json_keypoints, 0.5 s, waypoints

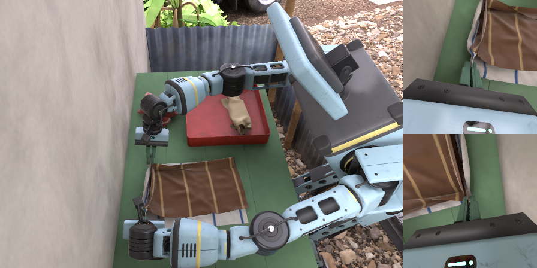R 721 -11 40, 15 32 -94, 99 0 15, 3. L 726 229 44, 10 -67 -73, -99 0 -14, 2. Base. Camera 583 736 974, -4 -68 -73, -100 6 0
{"right": {"points": [703.8, -49.8, 152.6, 709.8, -11.2, 38.5, 732.9, -11.2, 42.1]}, "left": {"points": [714.0, 309.2, 132.1, 715.5, 228.6, 42.5, 737.2, 228.6, 45.6]}, "base": [0.0, 0.0, 0.000]}

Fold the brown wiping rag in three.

{"right": {"points": [704.0, -48.5, 148.2, 705.1, -12.2, 32.2, 743.0, -12.4, 38.9]}, "left": {"points": [713.9, 309.1, 132.6, 714.9, 228.5, 42.9, 737.6, 228.5, 46.1]}, "base": [-0.1, 0.0, 0.000]}
